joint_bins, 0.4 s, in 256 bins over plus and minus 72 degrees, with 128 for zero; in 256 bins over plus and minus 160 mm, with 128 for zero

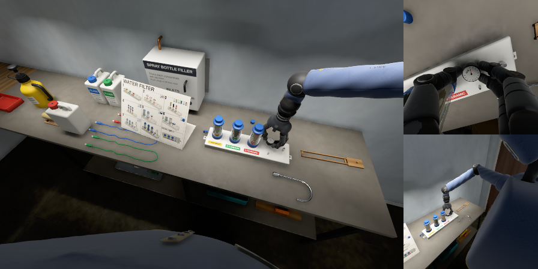R joints 94 32 -122 99 -60 -1 -87, 747 -183 72, 0 0 -100, -44 -90 0, 33, tips 0 -29 177, 15 25 178, -15 27 178. Torso joints 804. Base. Camera 129 15 832, 58 17 -80, 28 -96 0

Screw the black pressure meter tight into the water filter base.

122 131 138 127 121 124 198 25 128 134 126 128 123 127 128 123 126 129 128 128 128
